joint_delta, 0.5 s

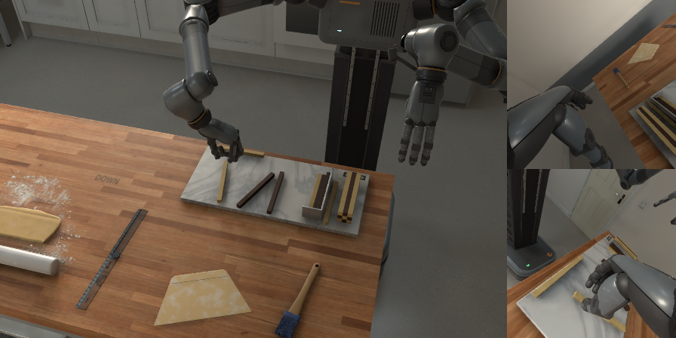R joints 57 72 -58 84 120 -79 -82, 558 -308 982, 1 -6 -100, -19 98 -6, 19, tips 16 29 124, 25 65 125, 6 64 125, -13 41 67. L joints 52 49 -31 115 47 -98 53, 605 155 1171, 0 0 -100, -100 0 0, 96, tips 17 13 122, 29 -106 123, 6 -107 125, -18 -107 121. Torso joints 717. Base. Camera 1592 79 1979, -69 -20 -69, -27 96 -2

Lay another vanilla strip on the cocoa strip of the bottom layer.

R487483475483494529476501t501500500i500500500r500500499 B500500500
